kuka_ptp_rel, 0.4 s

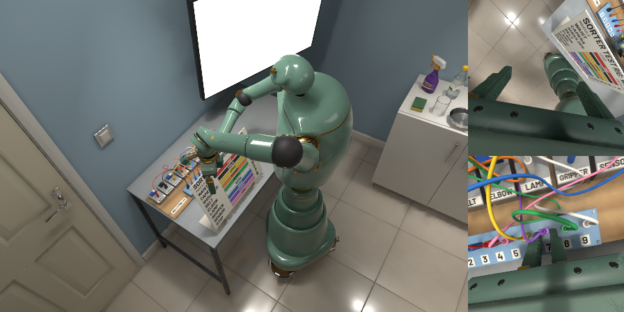R joints 56 21 -88 82 61 -94 133, 483 -139 59, 31 -22 -93, -57 -82 0, 15. L joints -9 145 20 113 164 -84 55, 378 288 500, 0 0 -100, 0 -100 0, 110. Torso joints 414. Base. Camera 189 1005 1487, 9 -64 -77, -100 -3 -10

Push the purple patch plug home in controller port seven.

R: PTP_REL {A1 -0.57, A2 -0.51, A3 -0.18, A4 -1.52, A5 -0.98, A6 1.45, A7 -0.80}
R: GRIP(0.0)
L: PTP_REL {A1 -0.27, A2 0.12, A3 0.10, A4 -0.28, A5 0.07, A6 -0.04, A7 -0.07}
